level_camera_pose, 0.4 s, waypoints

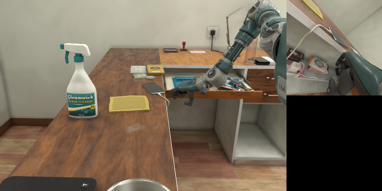R 179 479 1182, -22 93 30, -86 -32 38, 26, tips 16 18 107, 16 76 108, 6 44 74, -10 40 66, -21 39 60. Camera 759, 0 35 94, 100 0 0
R545620545478593530414468538026t500500500i500500500m500500500r500500500l500500500

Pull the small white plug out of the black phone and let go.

R539595538487591539401484504018t500506499i502490499m500500501r500500501l499499500
